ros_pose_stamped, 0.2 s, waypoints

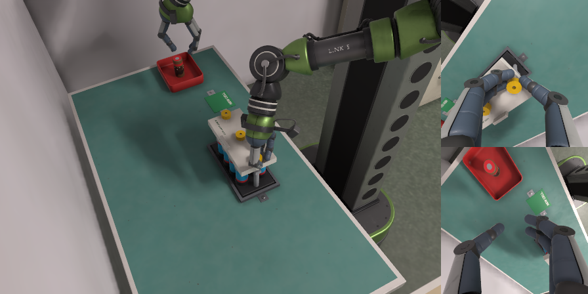R 367 -287 901, 0 0 -100, -85 53 0, 34, tips 0 -26 145, 12 25 147, -12 25 147. L 339 126 831, -4 1 -100, 75 66 -2, 12, tips 0 16 145, 12 -8 144, -12 -18 146. Base. Camera 635 619 1557, -24 -60 -76, -90 43 -6
right_pose: {position: {x: 0.3669, y: -0.2868, z: 0.9007}, orientation: {x: 0.484, y: -0.875, z: 0.001, w: 0.001}}
right_gripper: {position: 0.0338}
right_thumb: {thumb_x: 0.0000, thumb_y: -0.0258, thumb_z: 0.1455}
right_index: {index_x: 0.0115, index_y: 0.0249, index_z: 0.1470}
right_middle: {middle_x: -0.0115, middle_y: 0.0252, middle_z: 0.1469}
left_pose: {position: {x: 0.3392, y: 0.1258, z: 0.8312}, orientation: {x: -0.412, y: -0.911, z: 0.004, w: 0.021}}
left_gripper: {position: 0.0122}
left_thumb: {thumb_x: 0.0000, thumb_y: 0.0162, thumb_z: 0.1454}
left_index: {index_x: 0.0115, index_y: -0.0085, index_z: 0.1436}
left_middle: {middle_x: -0.0115, middle_y: -0.0178, middle_z: 0.1464}
base: {forward: 0.0000, left: 0.0000, turn_left: 0.000}

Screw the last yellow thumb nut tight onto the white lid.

right_pose: {position: {x: 0.3670, y: -0.2864, z: 0.9009}, orientation: {x: 0.484, y: -0.875, z: 0.001, w: 0.001}}
right_gripper: {position: 0.0337}
right_thumb: {thumb_x: 0.0000, thumb_y: -0.0261, thumb_z: 0.1455}
right_index: {index_x: 0.0115, index_y: 0.0248, index_z: 0.1471}
right_middle: {middle_x: -0.0115, middle_y: 0.0252, middle_z: 0.1470}
left_pose: {position: {x: 0.3394, y: 0.1258, z: 0.8310}, orientation: {x: -0.419, y: -0.908, z: 0.004, w: 0.022}}
left_gripper: {position: 0.0000}
left_thumb: {thumb_x: 0.0000, thumb_y: 0.0057, thumb_z: 0.1415}
left_index: {index_x: 0.0115, index_y: -0.0081, index_z: 0.1434}
left_middle: {middle_x: -0.0115, middle_y: -0.0078, middle_z: 0.1437}
